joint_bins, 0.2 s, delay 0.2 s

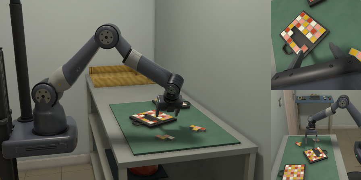R joints 16 53 68 -142 -71 -117, 596 -16 79, 5 59 -81, 100 -10 -1, 81. Torso joints 508. Base. Camera 170 -1378 588, 19 94 -27, 98 -20 -1

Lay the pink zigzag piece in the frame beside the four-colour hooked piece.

136 121 141 134 144 139 188 128 128 128 128
